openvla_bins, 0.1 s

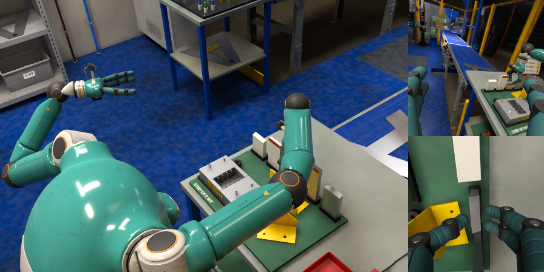R 284 93 1328, 9 76 64, 84 -41 37, 20, tips 0 -19 144, 12 19 145, -12 18 146. L -244 -174 1388, 98 -14 13, 18 46 -87, 126, tips 0 75 145, 12 -74 147, -12 -74 147. Base. Camera 1038, -8 -76 -64

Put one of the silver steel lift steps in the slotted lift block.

128 131 130 128 128 128 41 128 126 129 128 129 129 128 129 129 128 128 128 128 128 128 255 128 128 128 128 128 128 128 128 128 128 128 128
